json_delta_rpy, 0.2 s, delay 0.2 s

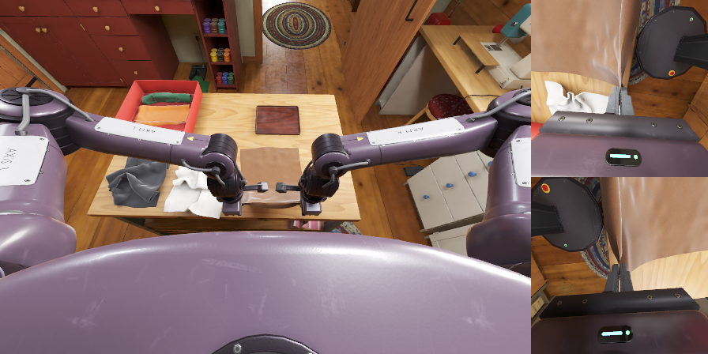R 313 -127 115, 10 1 -99, 99 1 10, 3. L 313 92 114, 10 0 -99, -99 -1 -10, 3. Base. Head 0 63. Camera 96 0 718, 46 0 -89, 0 -100 0

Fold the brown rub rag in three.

{"right": {"position": {"x": -0.2, "y": 0.1, "z": 21.0}, "rotation": {"roll": 0.1, "pitch": -0.9, "yaw": 0.2}, "grip": 0.03}, "left": {"position": {"x": -0.3, "y": 0.2, "z": 20.6}, "rotation": {"roll": 0.4, "pitch": -0.7, "yaw": 0.1}, "grip": 0.03}}
